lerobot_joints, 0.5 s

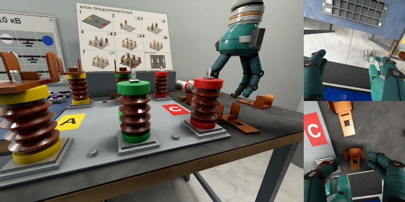R joints 96 113 -71 134 -78 78 -28, 355 -362 78, 1 -1 -100, -31 -95 1, 59, tips 0 -38 145, 12 38 146, -12 38 147. L joints 132 92 -77 84 -71 115 -64, 478 406 298, -1 0 -100, 0 -100 0, 126, tips 0 75 145, 12 -74 147, -12 -74 147. Torso joints 393. Base. Camera 180 -43 144, 85 -44 -29, -46 -89 0
{"right_j1.pos": 95.9, "right_j2.pos": 112.8, "right_j3.pos": -71.1, "right_j4.pos": 133.6, "right_j5.pos": -78.0, "right_j6.pos": 78.0, "right_j7.pos": -27.6, "right_grip.pos": 47, "right_thumb_x.pos": 0.0, "right_thumb_y.pos": -38.2, "right_thumb_z.pos": 145.0, "right_index_x.pos": 11.5, "right_index_y.pos": 37.7, "right_index_z.pos": 146.3, "right_middle_x.pos": -11.5, "right_middle_y.pos": 38.0, "right_middle_z.pos": 146.7, "left_j1.pos": 132.3, "left_j2.pos": 91.5, "left_j3.pos": -77.1, "left_j4.pos": 84.5, "left_j5.pos": -71.3, "left_j6.pos": 114.9, "left_j7.pos": -63.8, "left_grip.pos": 100, "left_thumb_x.pos": 0.0, "left_thumb_y.pos": 75.1, "left_thumb_z.pos": 145.4, "left_index_x.pos": 11.5, "left_index_y.pos": -74.0, "left_index_z.pos": 146.6, "left_middle_x.pos": -11.5, "left_middle_y.pos": -74.0, "left_middle_z.pos": 146.6, "t1.pos": 393.2, "forward.pos": 0.0, "left.pos": 0.0, "turn_left.pos": 0.0}

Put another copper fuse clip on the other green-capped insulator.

{"right_j1.pos": 93.8, "right_j2.pos": 112.2, "right_j3.pos": -72.4, "right_j4.pos": 134.1, "right_j5.pos": -80.6, "right_j6.pos": 75.5, "right_j7.pos": -26.8, "right_grip.pos": 47, "right_thumb_x.pos": 0.0, "right_thumb_y.pos": -38.5, "right_thumb_z.pos": 145.0, "right_index_x.pos": 11.5, "right_index_y.pos": 38.2, "right_index_z.pos": 146.3, "right_middle_x.pos": -11.5, "right_middle_y.pos": 38.3, "right_middle_z.pos": 146.7, "left_j1.pos": 132.3, "left_j2.pos": 91.5, "left_j3.pos": -77.1, "left_j4.pos": 84.4, "left_j5.pos": -71.4, "left_j6.pos": 114.9, "left_j7.pos": -63.7, "left_grip.pos": 100, "left_thumb_x.pos": 0.0, "left_thumb_y.pos": 75.1, "left_thumb_z.pos": 145.4, "left_index_x.pos": 11.5, "left_index_y.pos": -74.0, "left_index_z.pos": 146.6, "left_middle_x.pos": -11.5, "left_middle_y.pos": -74.0, "left_middle_z.pos": 146.6, "t1.pos": 393.2, "forward.pos": 0.2, "left.pos": -0.1, "turn_left.pos": 0.0}
